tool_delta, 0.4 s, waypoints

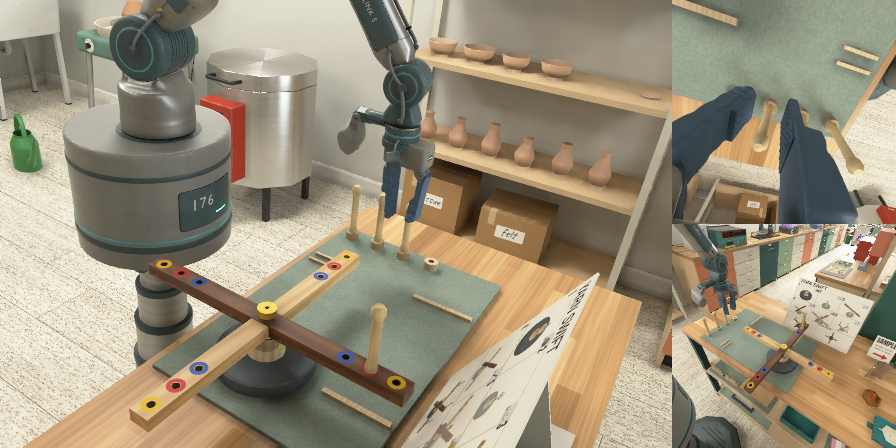R 150 522 1011, 2 100 -2, -84 2 54, 30. Base. Camera 654, 4 48 87, 100 -8 0

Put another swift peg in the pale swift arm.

R498502515500500500500 B500500500
